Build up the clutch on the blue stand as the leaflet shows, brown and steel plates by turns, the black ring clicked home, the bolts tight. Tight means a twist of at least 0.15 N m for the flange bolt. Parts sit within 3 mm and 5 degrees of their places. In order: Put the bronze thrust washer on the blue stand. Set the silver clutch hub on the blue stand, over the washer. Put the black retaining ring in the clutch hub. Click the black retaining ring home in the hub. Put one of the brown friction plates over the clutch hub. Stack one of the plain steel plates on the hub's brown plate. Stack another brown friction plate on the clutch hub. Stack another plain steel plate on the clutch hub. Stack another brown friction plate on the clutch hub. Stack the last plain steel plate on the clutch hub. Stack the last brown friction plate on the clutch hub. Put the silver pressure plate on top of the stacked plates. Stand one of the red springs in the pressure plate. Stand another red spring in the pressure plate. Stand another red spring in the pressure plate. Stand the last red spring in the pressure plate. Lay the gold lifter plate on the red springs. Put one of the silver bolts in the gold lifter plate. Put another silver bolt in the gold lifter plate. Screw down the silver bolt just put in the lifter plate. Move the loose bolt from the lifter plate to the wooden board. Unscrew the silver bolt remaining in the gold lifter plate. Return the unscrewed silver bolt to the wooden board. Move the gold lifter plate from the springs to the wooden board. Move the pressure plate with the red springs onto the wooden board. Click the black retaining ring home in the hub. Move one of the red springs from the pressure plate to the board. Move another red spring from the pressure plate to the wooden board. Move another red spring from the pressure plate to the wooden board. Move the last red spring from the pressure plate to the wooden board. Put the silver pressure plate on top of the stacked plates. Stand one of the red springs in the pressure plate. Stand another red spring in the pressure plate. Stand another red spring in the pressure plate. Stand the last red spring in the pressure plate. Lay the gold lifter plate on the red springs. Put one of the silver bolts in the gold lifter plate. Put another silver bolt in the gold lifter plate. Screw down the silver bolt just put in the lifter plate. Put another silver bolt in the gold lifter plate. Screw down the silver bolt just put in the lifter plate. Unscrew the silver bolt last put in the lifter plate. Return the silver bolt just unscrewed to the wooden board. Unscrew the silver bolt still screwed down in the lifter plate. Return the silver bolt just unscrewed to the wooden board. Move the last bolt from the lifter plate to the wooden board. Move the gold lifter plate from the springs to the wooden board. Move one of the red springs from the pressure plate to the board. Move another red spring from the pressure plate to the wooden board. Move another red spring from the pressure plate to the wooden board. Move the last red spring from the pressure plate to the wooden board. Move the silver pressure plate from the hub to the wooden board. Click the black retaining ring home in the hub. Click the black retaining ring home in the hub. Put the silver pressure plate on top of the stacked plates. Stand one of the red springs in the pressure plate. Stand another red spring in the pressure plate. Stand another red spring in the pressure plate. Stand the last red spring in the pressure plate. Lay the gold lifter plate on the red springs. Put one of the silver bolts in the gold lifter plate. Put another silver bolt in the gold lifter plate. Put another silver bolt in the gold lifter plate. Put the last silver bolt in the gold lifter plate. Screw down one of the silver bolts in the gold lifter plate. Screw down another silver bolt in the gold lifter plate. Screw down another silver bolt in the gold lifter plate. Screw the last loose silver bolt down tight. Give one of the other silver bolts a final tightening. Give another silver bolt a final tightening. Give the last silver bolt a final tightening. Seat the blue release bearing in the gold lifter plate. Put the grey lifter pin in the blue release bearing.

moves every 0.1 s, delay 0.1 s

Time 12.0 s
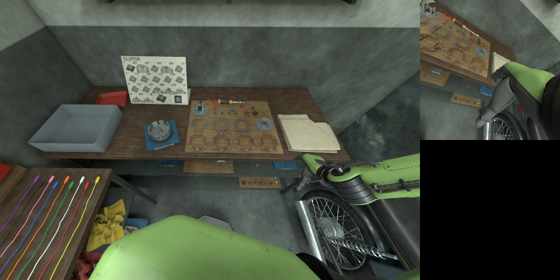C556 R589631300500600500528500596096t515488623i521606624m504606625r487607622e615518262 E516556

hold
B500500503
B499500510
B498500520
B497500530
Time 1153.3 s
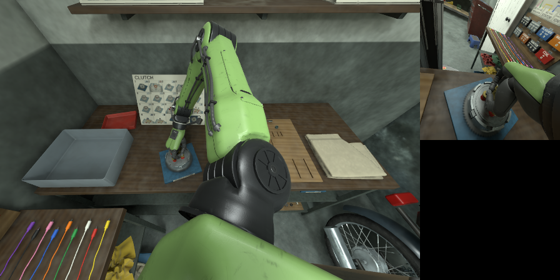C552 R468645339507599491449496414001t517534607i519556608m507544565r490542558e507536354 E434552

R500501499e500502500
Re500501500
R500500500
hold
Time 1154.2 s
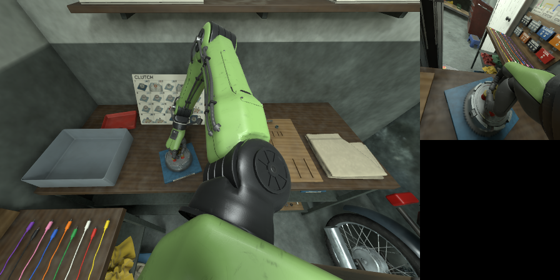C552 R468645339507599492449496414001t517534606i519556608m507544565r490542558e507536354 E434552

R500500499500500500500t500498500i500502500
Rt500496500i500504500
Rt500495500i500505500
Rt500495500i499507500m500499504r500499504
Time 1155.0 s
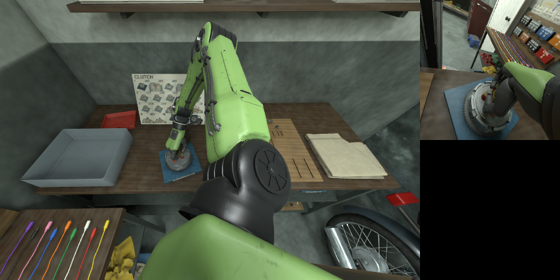C552 R468645339507599491448496414010t517529607i518564608m507544571r490541563e507536354 E434552

hold
Rm500500501r500500501
R500499500
R500495500e500494500
R500488500e500488500
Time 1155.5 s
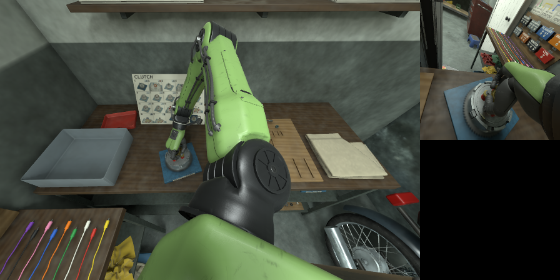C552 R468645339507599491448496414009t517530607i518564608m507543574r490540566e507536354 E434552

R500485500e500485500
R500488499e500488500
hold
hold
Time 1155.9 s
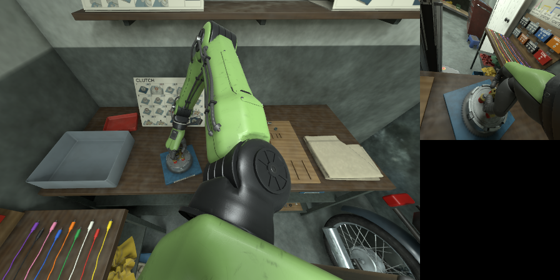C552 R468645339507599492448496414009t517530607i518564608m507543574r490540566e507536354 E434552

hold
R500500500
hold
R500500500500499501500
R501501500501496502500
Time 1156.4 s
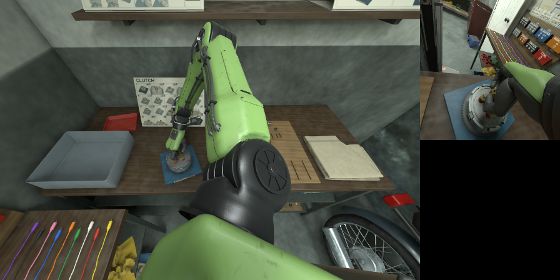C552 R468645339507599492448496414009t517530607i518564608m507543574r490540566e507536354 E434552

R502503500502493503500
R502503500502491504500
R502503499502492505500
R502505499503495503500
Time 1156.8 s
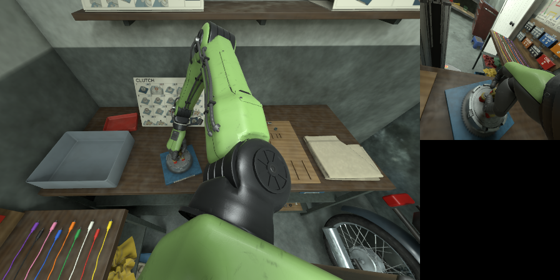C552 R468646339503600494457496410009t517530607i518564608m507543574r490540566e506536354 E434552

R501507499504498501500
R500506499503499501500
R499504500502499500500
hold
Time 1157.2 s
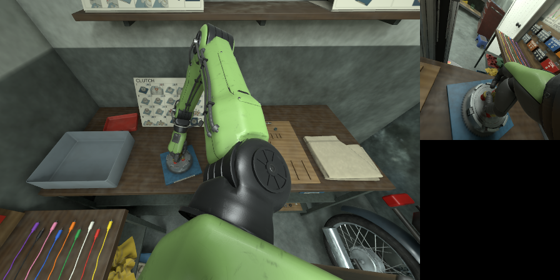C552 R469649339500600498461498408009t517530607i518564608m507543574r490540566e506537354 E434552

R500500500
hold
hold
Rt500501500i500498500
R500500500t500505500i500494500
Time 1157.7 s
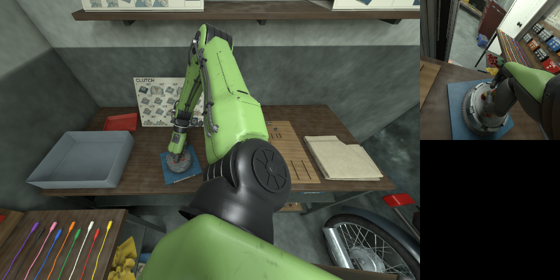C552 R469649339500600499462499408009t517530607i518564608m507543574r490540566e505537354 E434552

hold
Ri501494500
Ri501494500
Rt500501500i501494500
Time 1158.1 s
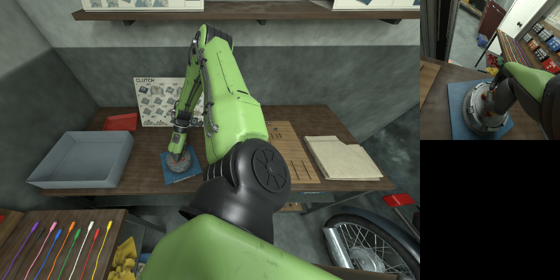C552 R469649339500600499462499408001t517534607i518558608m507543574r490540566e505537354 E434552

Rt500502500i500499500
Rt500498500i500498499
Rt501501498i501496497m500500499
Rt501502498i501495497m500500497r500500497
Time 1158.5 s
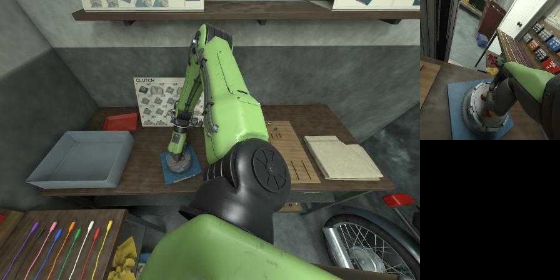C552 R469649339500600499462499408000t517534607i519555609m507543574r490540566e505537354 E434552

hold
Rt500504498i501494497m500500497r500500497
Rm500500497r500500497
Rm500500497
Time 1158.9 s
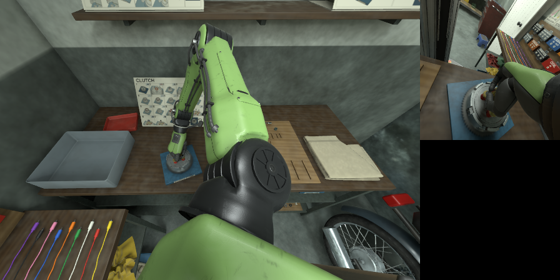C552 R469649339500600499462499408000t518534606i519555608m507543570r490540562e505537354 E434552

Rm500500497r500500497
hold
Rm500500497r500501497
hold
Rm500500497r500501498
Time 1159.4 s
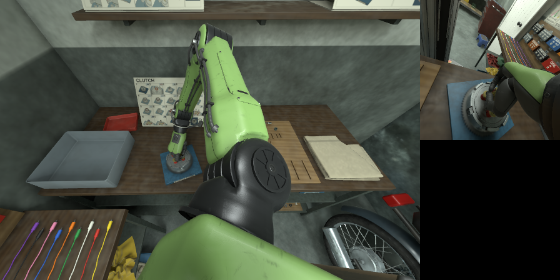C552 R469649339500600499462499408000t518534606i519555608m507543567r490540559e505537354 E434552

hold
Rm500501498r500501499
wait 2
Ri501497498m500500501r500500501
Rt500499500i500503500m500499502r500499502
Rt500498500i501505500m500499503r500499503
